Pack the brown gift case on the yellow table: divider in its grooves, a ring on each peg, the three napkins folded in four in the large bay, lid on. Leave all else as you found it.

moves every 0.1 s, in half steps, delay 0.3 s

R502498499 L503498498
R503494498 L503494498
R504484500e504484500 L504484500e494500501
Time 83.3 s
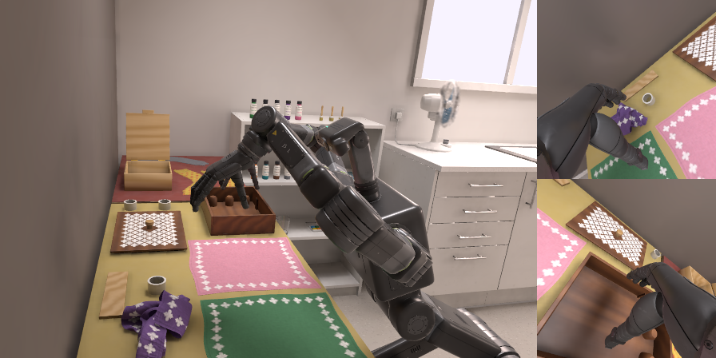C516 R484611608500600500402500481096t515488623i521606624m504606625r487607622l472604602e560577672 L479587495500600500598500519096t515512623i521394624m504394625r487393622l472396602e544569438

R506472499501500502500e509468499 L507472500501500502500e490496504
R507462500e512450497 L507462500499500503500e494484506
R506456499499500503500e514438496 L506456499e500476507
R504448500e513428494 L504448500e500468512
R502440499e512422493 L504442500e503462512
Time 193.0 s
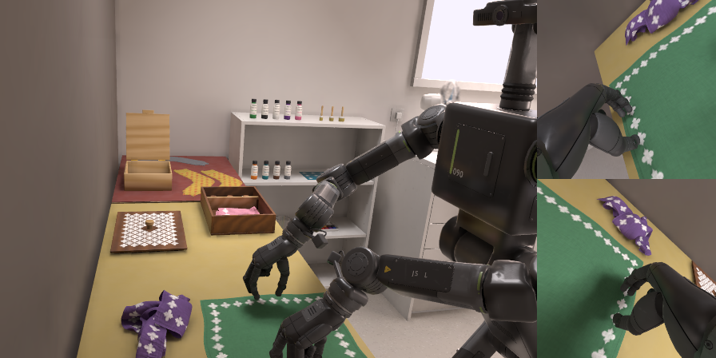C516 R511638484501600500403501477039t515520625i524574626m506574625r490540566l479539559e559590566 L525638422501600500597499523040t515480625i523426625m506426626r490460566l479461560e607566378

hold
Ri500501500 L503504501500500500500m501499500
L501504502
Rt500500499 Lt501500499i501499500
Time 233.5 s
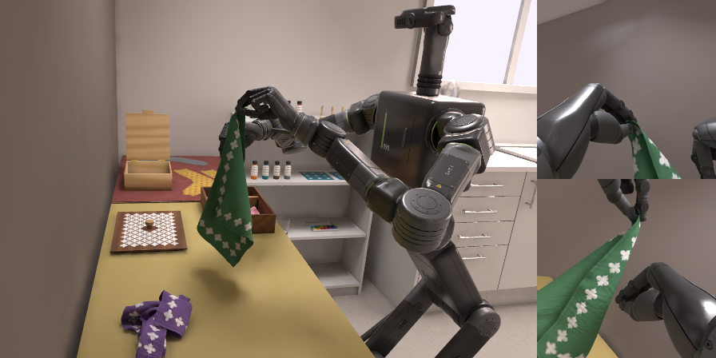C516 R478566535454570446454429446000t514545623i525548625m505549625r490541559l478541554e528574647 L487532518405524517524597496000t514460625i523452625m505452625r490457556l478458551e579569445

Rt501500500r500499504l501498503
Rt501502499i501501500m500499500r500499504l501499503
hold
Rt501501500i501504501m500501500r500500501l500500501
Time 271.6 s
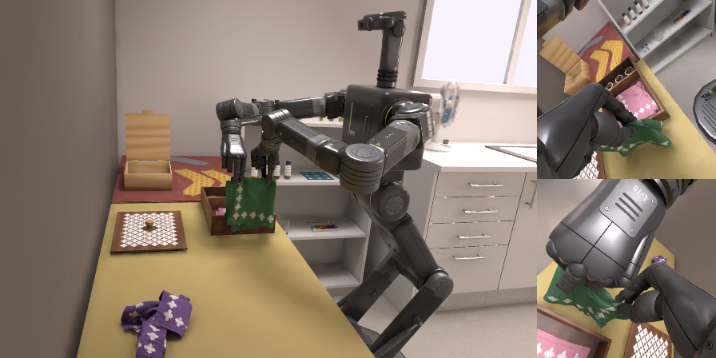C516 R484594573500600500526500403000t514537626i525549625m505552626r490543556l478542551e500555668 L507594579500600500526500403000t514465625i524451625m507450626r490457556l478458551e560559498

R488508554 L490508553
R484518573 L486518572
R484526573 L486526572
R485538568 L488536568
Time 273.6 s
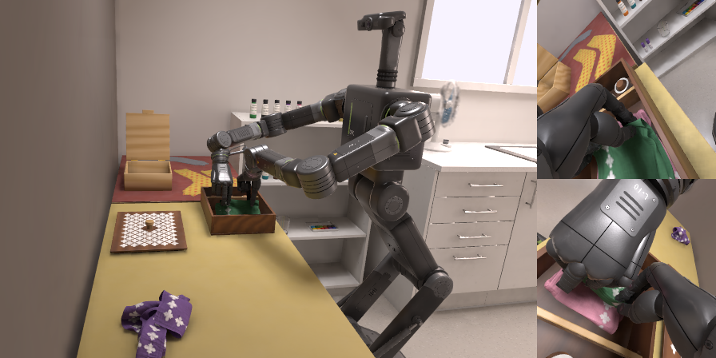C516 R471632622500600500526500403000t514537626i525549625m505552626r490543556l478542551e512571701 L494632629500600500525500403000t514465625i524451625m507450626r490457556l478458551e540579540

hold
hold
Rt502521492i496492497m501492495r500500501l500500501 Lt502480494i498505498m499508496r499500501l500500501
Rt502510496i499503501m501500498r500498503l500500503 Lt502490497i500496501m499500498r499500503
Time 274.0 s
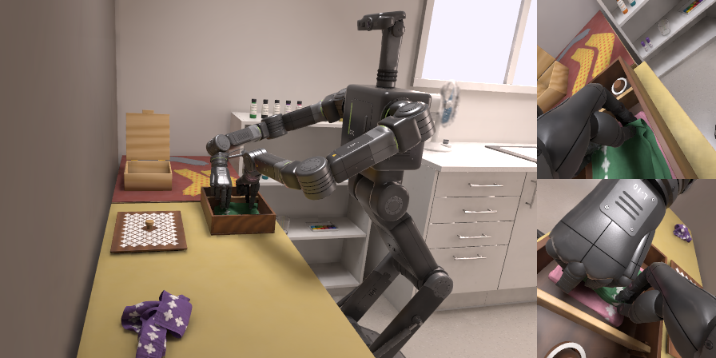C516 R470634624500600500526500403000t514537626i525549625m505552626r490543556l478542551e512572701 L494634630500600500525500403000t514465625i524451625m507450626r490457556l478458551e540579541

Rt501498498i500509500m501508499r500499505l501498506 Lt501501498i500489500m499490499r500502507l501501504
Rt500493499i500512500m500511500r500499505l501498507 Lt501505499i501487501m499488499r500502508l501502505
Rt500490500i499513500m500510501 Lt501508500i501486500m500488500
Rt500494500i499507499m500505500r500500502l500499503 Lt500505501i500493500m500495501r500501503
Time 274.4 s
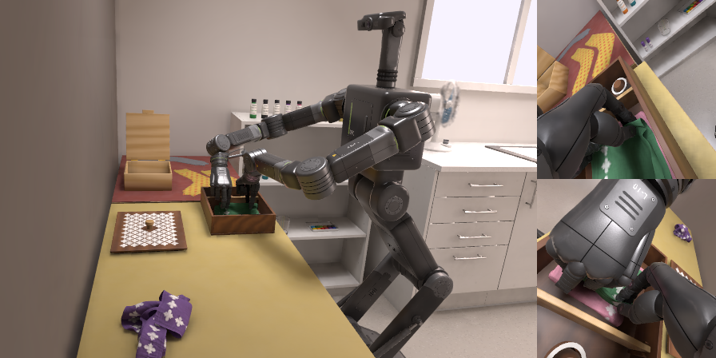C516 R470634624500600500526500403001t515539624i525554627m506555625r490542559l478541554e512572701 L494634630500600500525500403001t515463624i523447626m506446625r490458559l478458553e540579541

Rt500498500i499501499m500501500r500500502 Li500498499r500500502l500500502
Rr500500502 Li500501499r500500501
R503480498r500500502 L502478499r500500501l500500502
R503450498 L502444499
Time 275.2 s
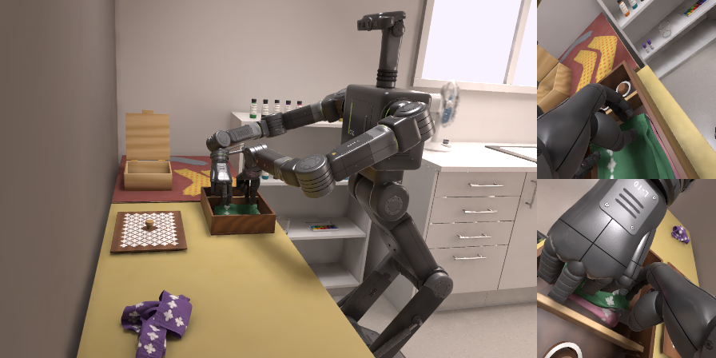C516 R470626624500600500525500403019t515530624i523563625m507563625r490541565l478539560e512569703 L494625630500600500526500403019t515470625i524437625m506436626r490460566l478460559e538576539

R507446542500552500500 L490472389500466500500
R507460550500564500500 L489490371500460500500
R507466554500570500500 L491496367500458500500
R507468557500572500500 L489498364499458498500
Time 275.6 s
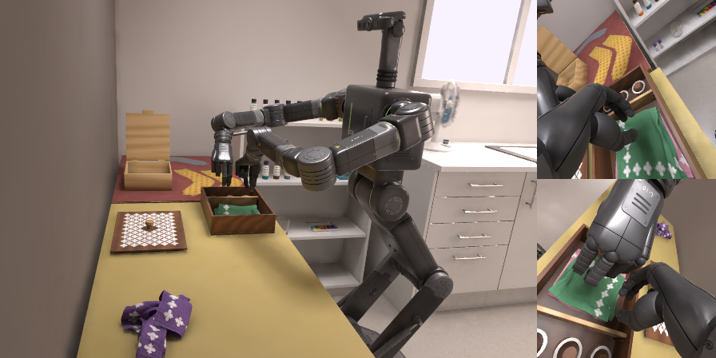C516 R470610629500600500503500400018t515530624i523563625m507563625r490540566l478539560e515560713 L492613616499600500540500409019t515470625i524437625m506436626r490460566l479461560e541570526

R507468557500572500500 L489500364499458498500
R506468555499570498500 L488500365500458500500
R506468555499572498500 L489500364500458500500
R507470557500572500500 L489498364500458500500e566482439
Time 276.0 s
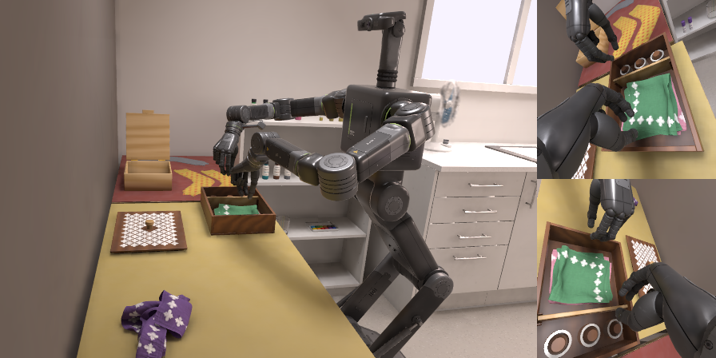C516 R471604640499600500458500409018t515530624i523563625m507563625r490540566l478539560e524555727 L490613590500600500564500423019t515470625i524437625m506436626r490460566l479461560e553569509

R507470554500572500500 L489498364500458500500e561478446
R507468554500570500500 L488498365500458500500
R507472550499564498500 L488500365500458500500
R504474542500554500500 L488498365500458500500
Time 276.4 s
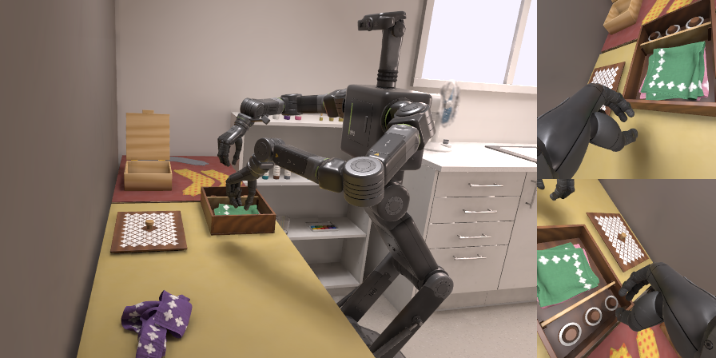C516 R472599651499600500420500440018t515530624i523563625m507563625r490540566l478539560e532550734 L488613563500600500584500445019t515470625i524437625m506436626r490460566l479461560e566566497

R503484528502538499500 L489498364498458501500
R501490513502518499500 L489498364498458501500
L489498366500458500500
R500498500500500500500 L488500365499458498500e526482484
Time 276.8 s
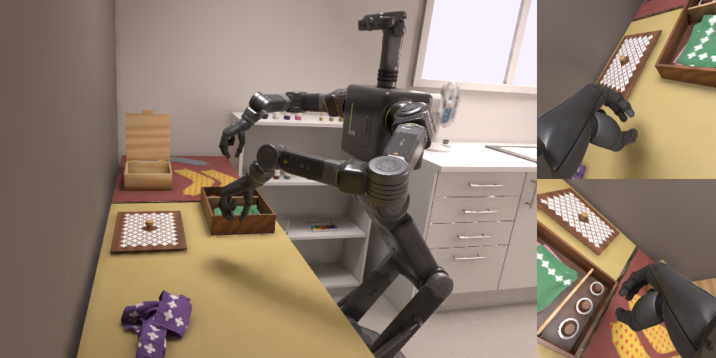C516 R473594660500600500404500472018t515530624i523563625m507563625r490540566l478539560e535549736 L485613536500600500596500471019t515470625i524437625m506436626r490460566l479461560e576564490

L488498365499458498500
L488498365498456501500
L489498366498458501500
L489498366498458501500
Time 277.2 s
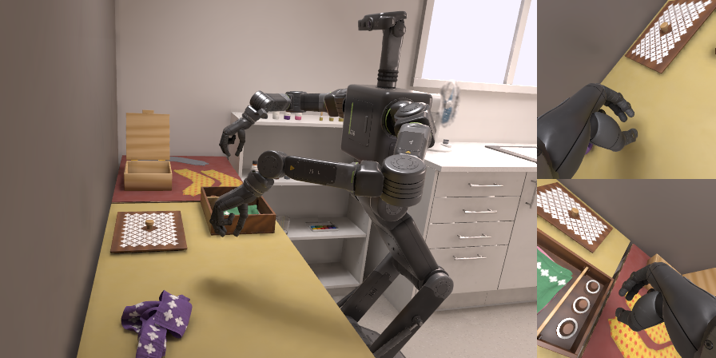C516 R473594660500600500403500475018t515530624i523563625m507563625r490540566l478539560e535549736 L483613510501600500600499499019t515470625i524437625m506436626r490460566l479461560e582561487

L489496366500458500500
L489496366500458500500
L489498378498462501500
L491498400498468501500e475492508
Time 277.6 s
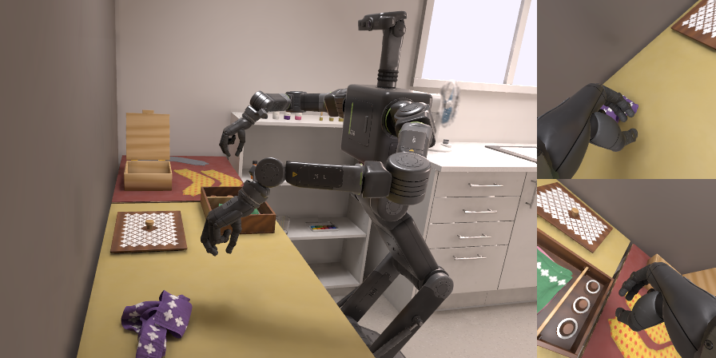C516 R473594660500600500403500475018t515530624i523563625m507563625r490540566l478539560e535549736 L480613483500600501596500528019t515470625i524437625m506436626r490460566l479461560e582560486

R503498501 L493498431498478501500
L497496469498488501500
hold
hold
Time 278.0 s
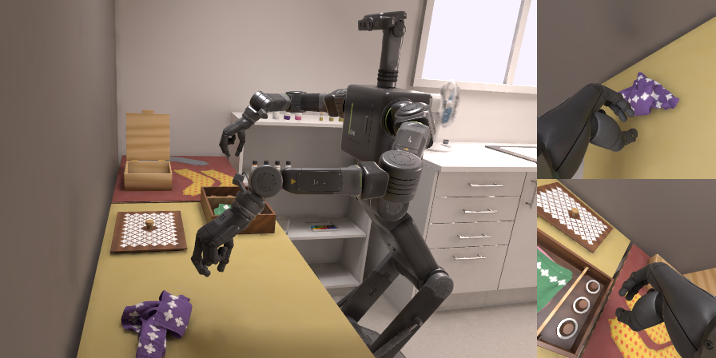C516 R473594660500600500403500475018t515530624i523563625m507563625r490540566l478539560e534549736 L478613463500600501588500548019t515470625i524437625m506436626r490460566l479461560e577559488

hold
B501501500
B507505500
B517514500
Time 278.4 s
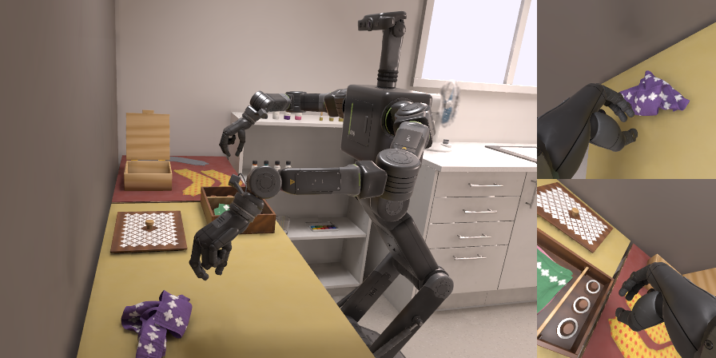C516 R473594660500600500403500475018t515530624i523563625m507563625r490540566l478539560e535549736 L478613462500600500587500550019t515470625i524437625m506436626r490460566l479461560e577559488

B530524500
B540533500
B546537500
B547538500
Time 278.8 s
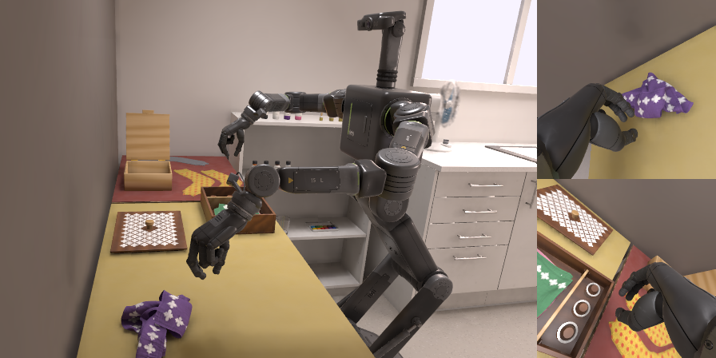C516 R469594655499600499403499475018t515530624i523563625m507563625r490540566l478539560e530549730 L475611457499600499587501550019t515470625i524437625m506436626r490460566l479461560e572559481

B543534499
B535528499
B524519500
B511509501
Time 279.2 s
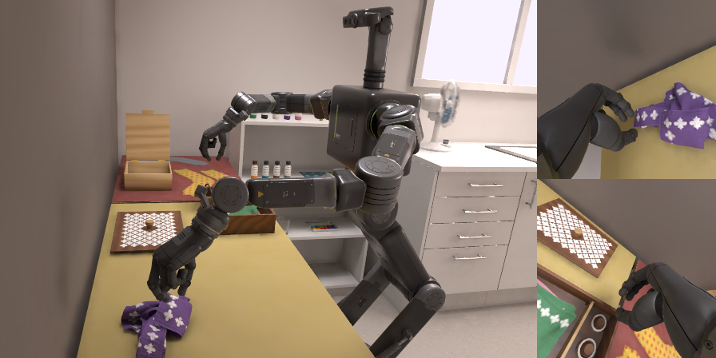C516 R453594633500600500403500475018t515530624i523563625m507563625r490540566l478539560e516549711 L459614435500600501587500550019t515470625i524437625m506436626r490460566l479461560e558559462

hold
hold
L502496503
hold
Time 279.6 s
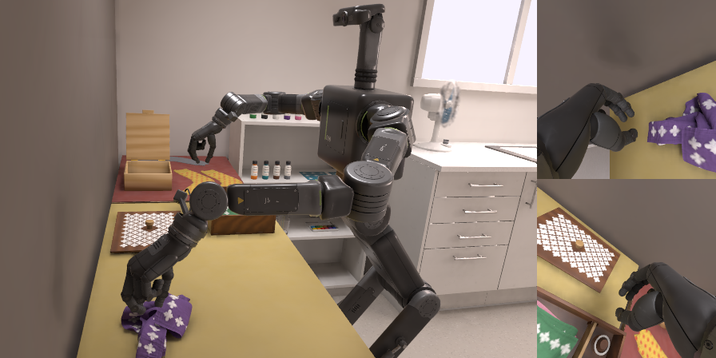C516 R449594628500600500403500475018t515530624i523563625m507563625r490540566l478539560e512548705 L454613429500600500587500550019t515470625i524437625m506436626r490460566l479461560e554559455

hold
hold
hold
hold
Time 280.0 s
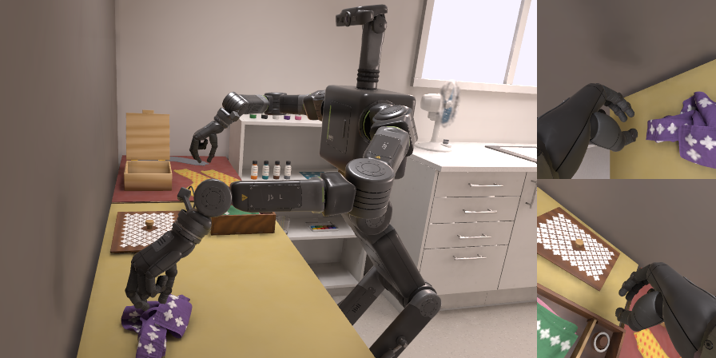C516 R449594628500600500403500474018t515530624i523563625m507563625r490540566l478539560e511549704 L455613430500600500587500550019t515470625i524437625m506436626r490460566l479461560e553559456

hold
hold
Rt500497500i500503500m500503500 L503524501t500502500i500498501m500498500
R503500501t500492500i500509500m500509500 L503550501t500507500i500492501m500493500
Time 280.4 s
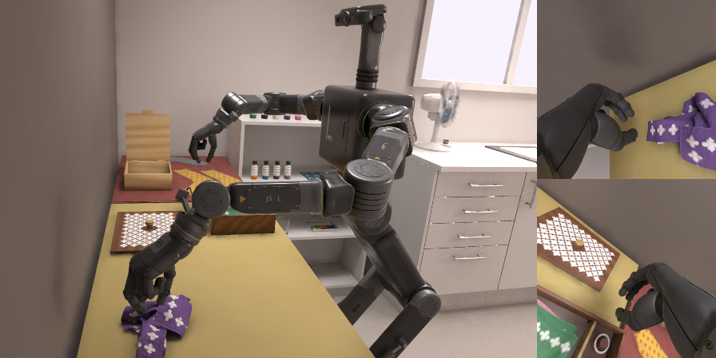C516 R449594628500600500403500475018t515530624i523563625m507563625r490540566l478539560e511549704 L455613430500600500587500550019t515470625i524437625m506436626r490460566l479461560e553559456

Rt500487500i500513500m500514500 L503566501t500513500i500487500m500487500
Rt500487500i500512500m500512500 L503556501t500512500i500488500m500488500
Rt500492500 L503532501
L503512501i500497500
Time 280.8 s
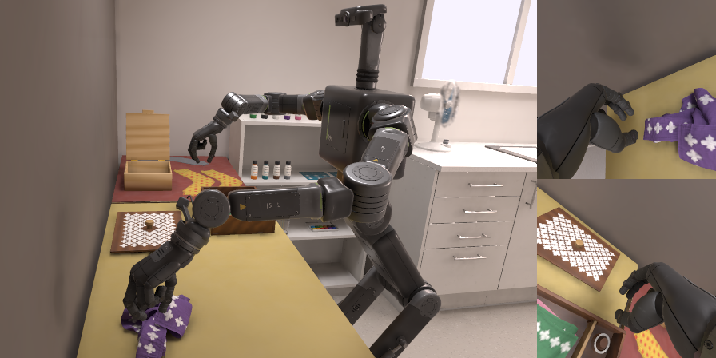C516 R449594628500600500403500475035t515522624i523572625m507572625r490540566l478539560e511549704 L455621430500600500587500550033t515477625i524429626m506429626r490460566l479461560e553562457

hold
hold
hold
L503518501
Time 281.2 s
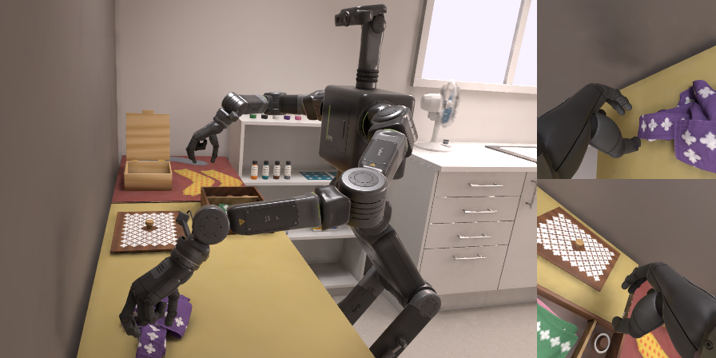C516 R449594628500600500403500475050t515514624i523579625m507579625r490540566l478539560e511549704 L455625430500600500587500550048t515484625i524421626m506422626r490460566l479461560e552564458

L503540501
L503556501
L501556502
L503554501
L503548501
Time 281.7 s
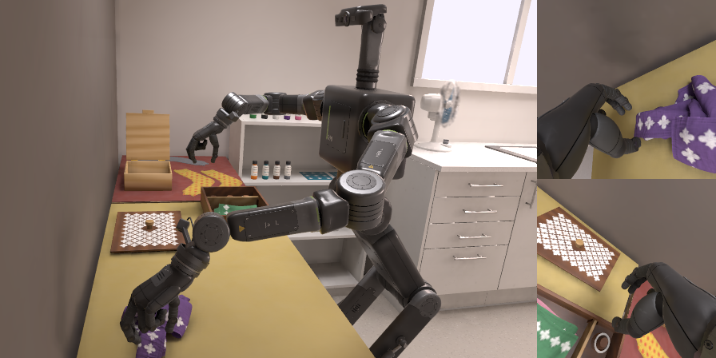C516 R449594628500600500403500475050t515514624i523579625m507579625r490540566l478539560e511549704 L455632430500600500587500550048t515484625i524421626m506422626r490460566l479461560e551567459

L502528499
hold
Lm500499500
hold
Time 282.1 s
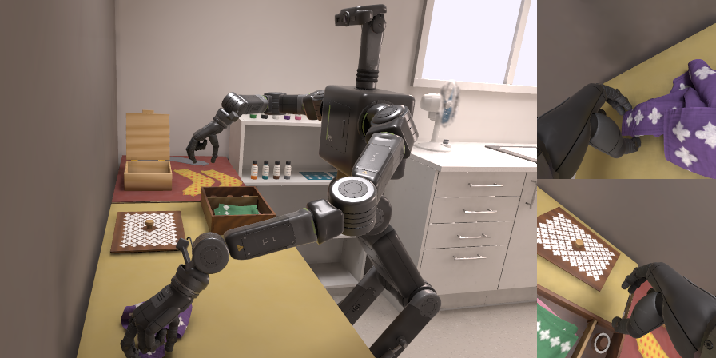C516 R449594628500600500403500475050t515514624i523579625m507579625r490540566l478539560e511549704 L455641430500600500587500550048t515485625i524422626m506422625r490460566l479461560e549571462

hold
Lt500494500i500506500m500505500
hold
L503502501i500506500m500505500
Lt500495500i500506500m500505500
Lt500495500i500507500m500505500
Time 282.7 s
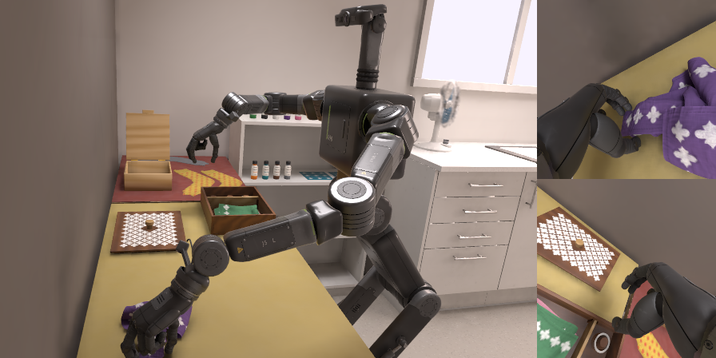C516 R449594628500600500403500475050t515514624i523579625m507579625r490540566l478539560e511549704 L455641430500600500587500550042t515482625i524426626m506426625r490460566l479461560e549571462

Lt500494500i500507500m500505500
Lt500493500i500507500m500505500
Lt500493499i500507499m500505500
Lt500492499i500507499m500505500
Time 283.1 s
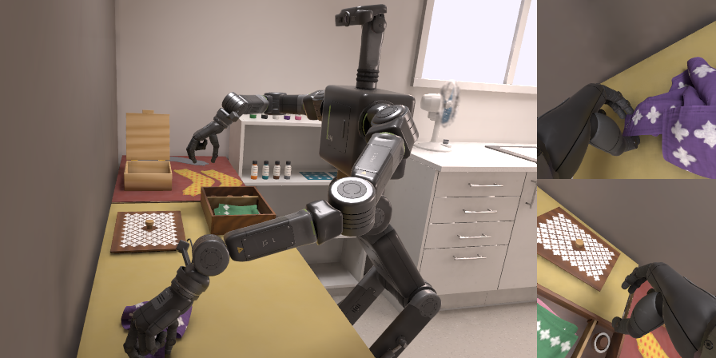C516 R450594628500600500403500475050t515514624i523579625m507579625r490540566l478539560e511549704 L455641430500600500587500550032t515479625i524433626m506432625r490460566l479461560e549571462

Lt500493500i500506500m500505500
Lt500494500i500505500m500505500
Lt500493500i500505500m500505500
Lt501492499i500506500m500505500
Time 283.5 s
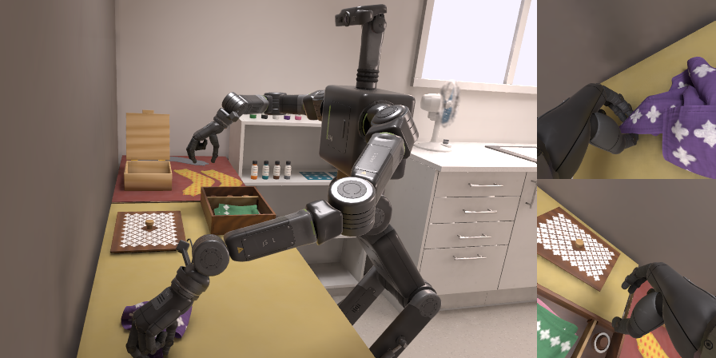C516 R450594628500600500403500475050t515514624i523579625m507579625r490540566l478539560e511549704 L455641430500600500587500550019t515474625i524442625m506438625r490460566l479461560e549571462

Lt501492499i500505500m500505500
Lt500492499i499506499m500505500
Li499506499m500505500
Lt500494500m500506500
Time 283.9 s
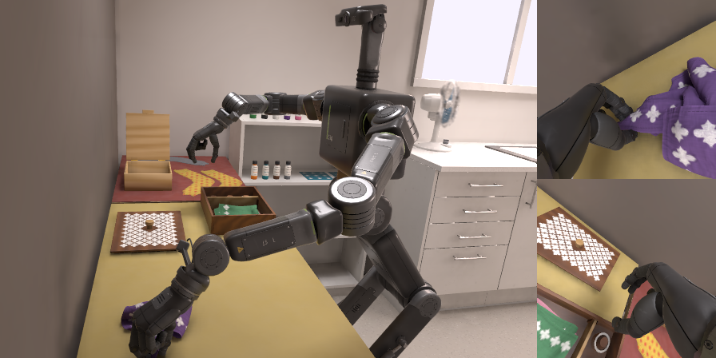C516 R450594628500600500403500475050t515514624i523579625m507579625r490540566l478539560e511549704 L455641430500600500587500550006t515467625i524448626m506444626r490460566l479461560e549571462

Lt500493500m500506500
Lt501495499m500502499
Lt502487496i498506498m500505497r500500499l500500499
Lt502480493i497508496m499509495r500500497l500500497
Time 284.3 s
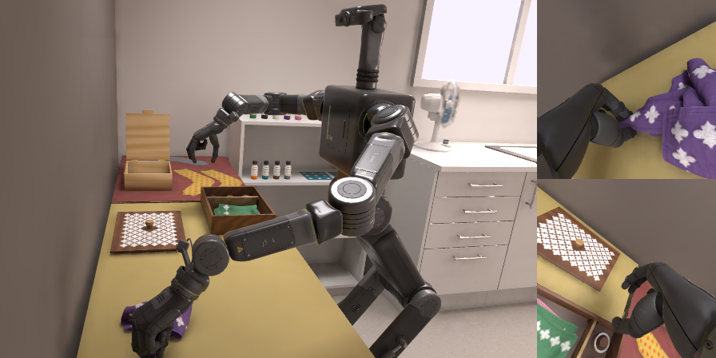C516 R450594628500600500403500475050t515514624i523579625m507579625r490540566l478539560e511549704 L455641430500600500587500550000t514466626i524451625m506450626r490460566l479461560e549571462

Lt503476492i496510496m499510495l501500497
Lr500500497
Lr500500497l501499497
hold
Lr500500497l500500498
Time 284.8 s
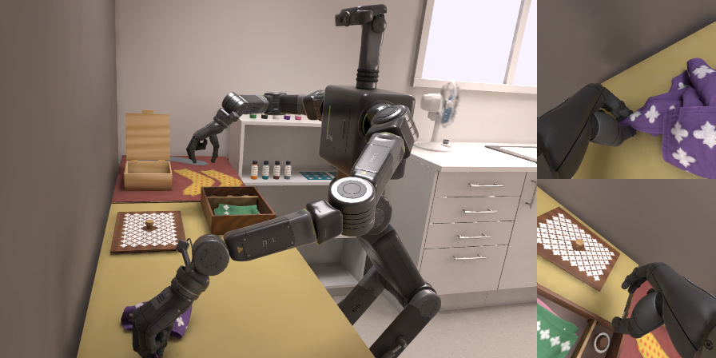C516 R450594628500600500403500475050t515514624i523579625m507579625r490540566l478539560e511549704 L455641430500600500587500550000t514464625i524451625m507451626r490460564l479461557e549571462

R500494496496502500500 L502484499r500500497l500500498
R501490490488504500500 L502450499l500500498
R501486486481506500500 L500408500r500499497l500499498e520456471
R502486485477506500500 L502378503
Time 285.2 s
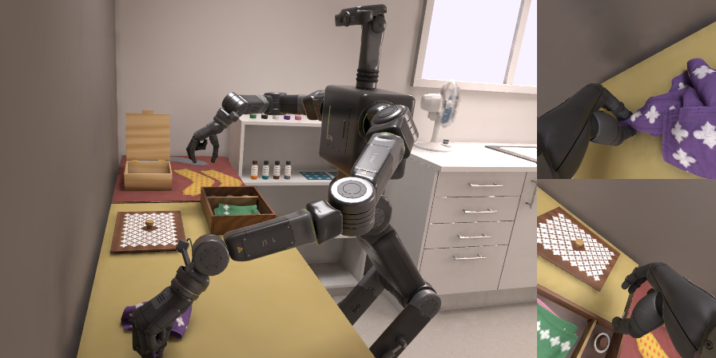C516 R450594628500600500403500475050t515514624i523579625m507579625r490540566l478539560e511549705 L455641430500600500587500550000t514465626i523451625m508451626r490460560l479461554e549571462

R502484485477506500500 L504368514499502503500l500499499
R501484483474508500500 L502370527498504508500r500499499l500499499
R500482481471510499500 L499376545498508515500
R501482478469510500500 L499382564496510521500r500499499
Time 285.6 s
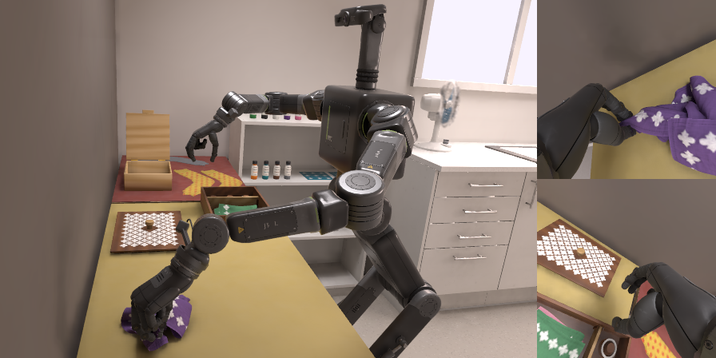C516 R449592625500599487402497478050t515514624i523579625m507579625r490540566l478539560e513548706 L455623430499600500587501550000t514464626i523451625m508450626r490459557l479460552e554562457

R503482477469510500500 L500388577497512525500r499499499
R503482477468510501500 L500392584496512528500r499499499e539474483
R501482478468510501500 L498392585497514530500
R500482477468510501500 L498392588495514531500r500499500
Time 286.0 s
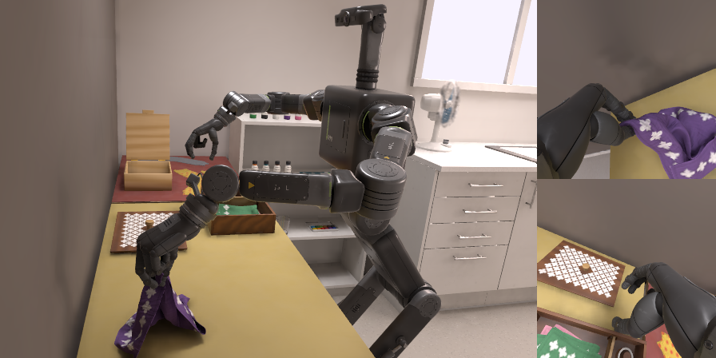C516 R449589620499595469401494485050t515514624i523579625m507579625r490540566l478539560e515548707 L454600440488599498589511545000t514464626i523451625m508450626r490458556l478459551e562556452

R500482477468510498500 L498394588495514531500
R500482477468510498500 L498396588496514528500
R500482477468510501500 L498396585496514528500
R500484474468510501500 L497396586495514531500
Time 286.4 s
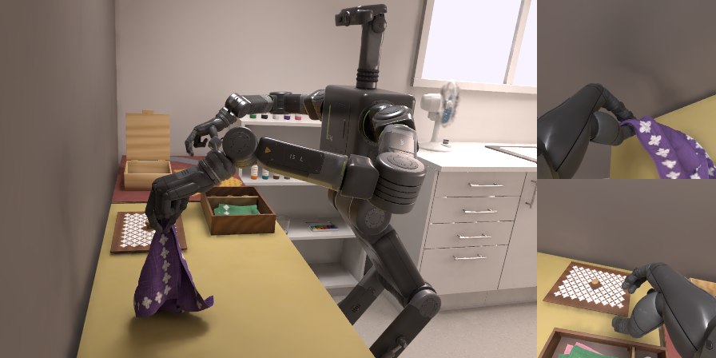C516 R449585615496586450401492494050t515514624i523579625m507579625r490540566l478539560e517548708 L453579456468595496588531537000t514464626i523451625m508450626r490457556l478459551e567553450

R502484476468510501500 L498404588495514531500
R502484476469510500500 L496408594495516534500e482496504
R502484476469510500500 L498416600495516534500e474500507
R500482474467510499500 L496422605494516536500e467508511
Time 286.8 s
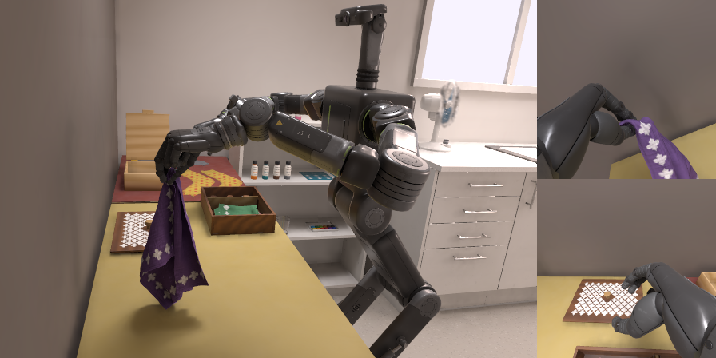C516 R449581609492573433400492502050t515514624i523579625m507579625r490540566l478539560e518549709 L452558473450586497583549527000t514464626i523451625m508450626r490457556l478459551e565551450

R500484474467510499500 L495434611495518538500e460520515
R500484474468510501500 L494440616493520542500
R500486474469510500500 L494450621493520542500
R502484476471510499500 L493450624494520544500
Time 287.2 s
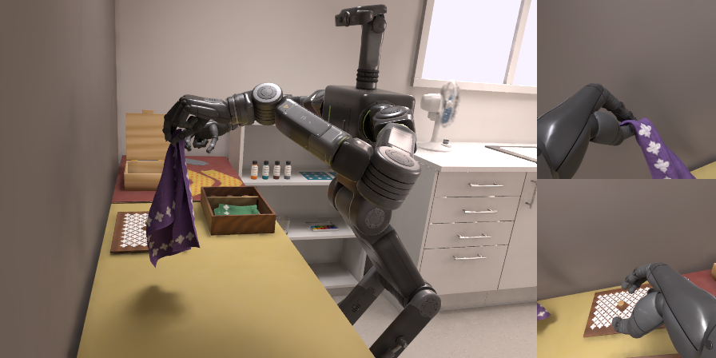C516 R449578604488557419401494511050t515514624i523579625m507579625r490540566l478539560e518552708 L450542493431572500571568517000t514464625i523451625m508450626r490457556l478459551e559552452

R501486478474508500500 L494454621494520544500
R500488481477506500500e495526489 L492454622493520546500e432554558
R500490481479506501500 L494458614493518542500e438546559
R501490483481506500500 L495464595495514534500e446536554
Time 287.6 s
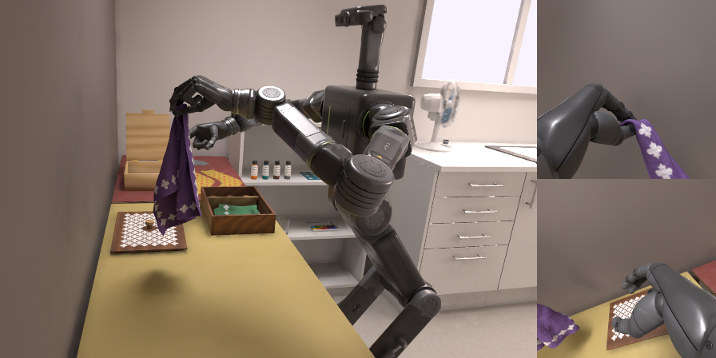C516 R448574599482540410402497518050t515514624i523579625m507579625r490540566l478539560e517559706 L448531517414550508551586505000t514464625i523451625m508450626r490457556l478459551e547562460

R503492486486506499500 L498476562497510523500
L501488528
L503494505500502504500
hold
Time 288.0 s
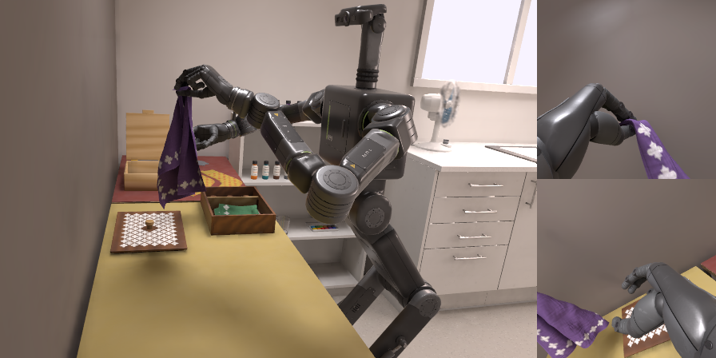C516 R448572595478527406403500522050t515514624i523579625m507579625r490540566l478539560e517564704 L446523538405528516527596496000t514464625i523451625m508450626r490457556l478459551e536569470

hold
hold
hold
R501498497
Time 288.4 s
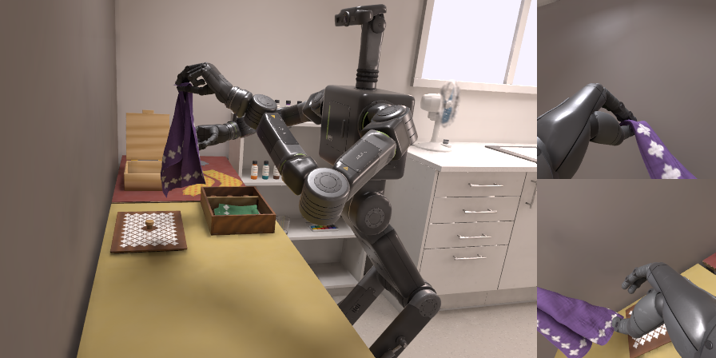C516 R448572595478526406403500523050t515514624i523579625m507579625r490540566l478539560e517565704 L446522540405525517524597496000t514464625i523451625m508450626r490457556l478459551e536570471

L502500496
hold
L502498496
hold
